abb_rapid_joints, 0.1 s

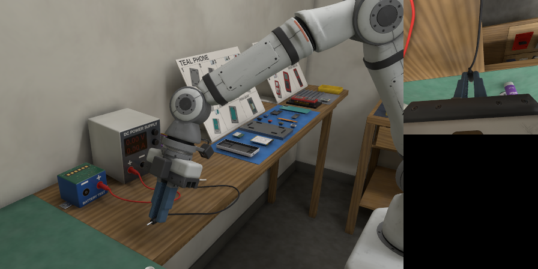R joints -39 25 98 29 42 -68, 477 436 56, 2 44 -90, -100 3 -1, 10. Torso joints 331. Camera 65 828 454, 57 -73 -37, -79 -61 0
MoveAbsJ [-39.3,24.8,98.5,29.2,42.3,-68.4], vmax, fine, tool0;
g_MoveTo 10.3;
Set_torso [330.5];

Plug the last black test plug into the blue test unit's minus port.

MoveAbsJ [-38.6,25.5,96.0,28.2,42.8,-64.4], vmax, fine, tool0;
g_MoveTo 0.1;
